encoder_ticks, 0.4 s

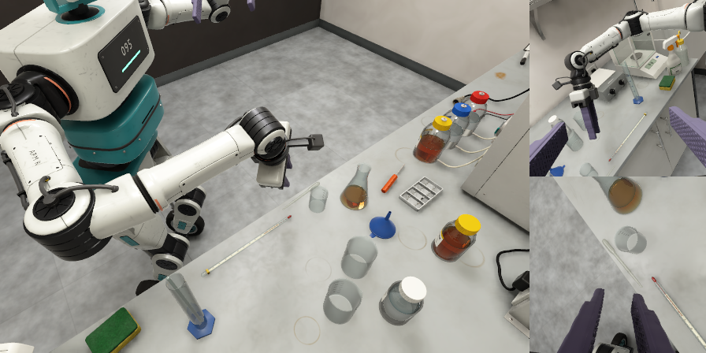R joints 90 47 -87 91 -76 69 46, 540 -145 191, 13 44 -89, -4 -89 -45, 35. L joints 63 54 -15 119 -57 81 -28, 359 112 466, 12 -89 -43, -97 -2 -23, 128. Torso joints 360. Camera 573 -636 747, -11 65 -75, 99 14 -2
3074,2579,1054,3083,1182,2835,2575,35,2766,2661,1873,3402,1397,2965,1731,128,360

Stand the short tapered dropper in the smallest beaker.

3076,2453,1016,2991,1134,2835,2433,35,2765,2661,1873,3402,1397,2965,1731,128,360
